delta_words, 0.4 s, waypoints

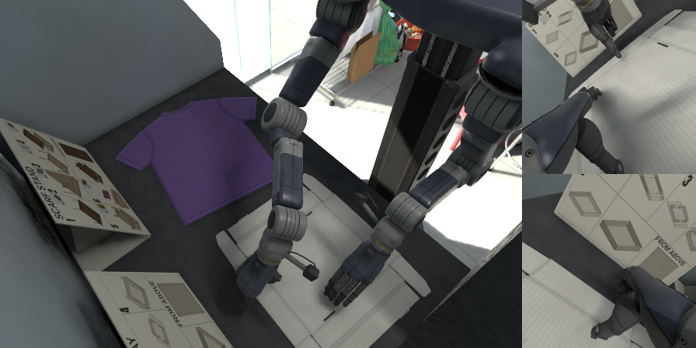R -38 945 316, 7 100 6, -76 10 -64, 64, tips 15 -6 124, 16 102 125, 6 44 74, -10 40 66, -21 39 60. L 188 969 366, -1 100 -1, 77 2 64, 96, tips 15 36 106, 21 -130 107, 4 -130 109, -13 -131 105, -30 -124 84. Base. Camera 1738, -3 82 58, 100 4 0

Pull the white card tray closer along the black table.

R right 3 down 5 near 15 tipaway 1 tipright 1 close 32t501522483i500479487m500500500r500500500l500500500 L right 0t500500500i500500500m500500500r500500500l500499499 B500500500
